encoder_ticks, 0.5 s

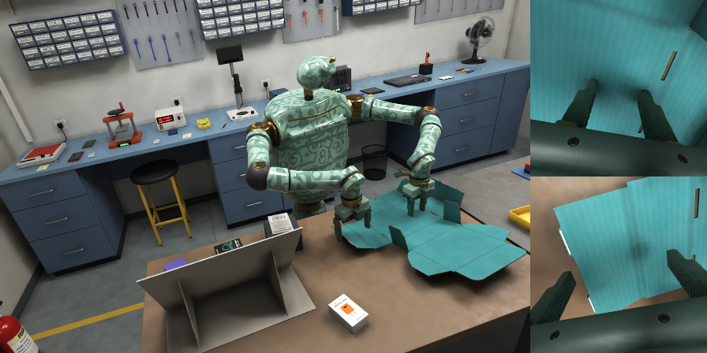R joints 95 33 -96 96 116 -96 94, 502 -134 49, 1 4 -100, 3 100 4, 110. L joints 93 34 -99 92 113 -94 86, 512 163 15, 0 0 -100, 3 100 0, 49. Torso joints 315. Base. Camera 1214 -732 785, -82 34 -47, 45 88 -14
3128,2419,955,3139,3371,956,3118,110,3103,2431,921,3098,3332,983,3027,49,315,0,0,2048

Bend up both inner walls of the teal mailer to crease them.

3126,2402,955,3125,3372,958,3123,110,3097,2426,916,3092,3323,986,3027,50,314,0,0,2048
